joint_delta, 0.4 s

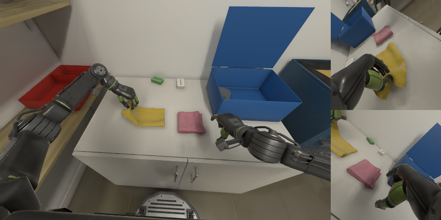R joints 43 71 -64 143 17 -65 72, 401 -198 126, 27 8 -96, 94 16 28, 54, tips 15 -1 125, 15 94 125, 7 43 74, -10 41 66, -21 39 60. L joints 62 37 -53 65 95 -85 -68, 544 218 87, -3 2 -100, -3 100 2, 6, tips 15 -41 122, 21 -61 124, 4 -62 124, -12 -58 122, -27 -60 109. Torso joints 396. Base. Head 3 49. Camera 101 4 582, 66 3 -75, 5 -100 0

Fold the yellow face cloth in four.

R500500500500500500500501t500500500i500499500r500500500l501500500 L523467468533448497577494t502492497i500505498m500503500r500500500l500500500 B500500500 E500500
